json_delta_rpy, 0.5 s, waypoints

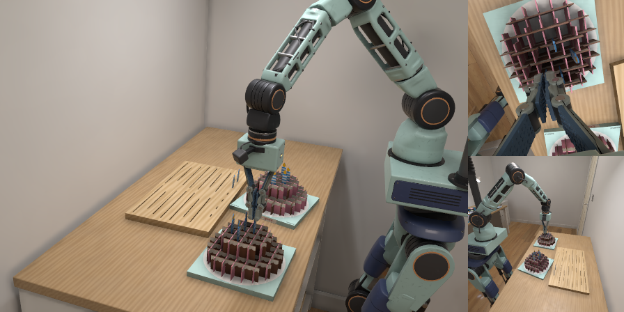R 400 336 142, 0 0 -100, 100 -9 0, 1. Base. Camera 212 1281 669, 24 -90 -37, -96 -28 6

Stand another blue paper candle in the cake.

{"arm": {"position": {"x": 0.0, "y": 0.0, "z": -3.2}, "rotation": {"roll": 0.1, "pitch": -0.7, "yaw": 0.5}, "grip": 0.00}, "base": {"forward": 0.3, "left": -0.4, "turn_left": 0.0}}
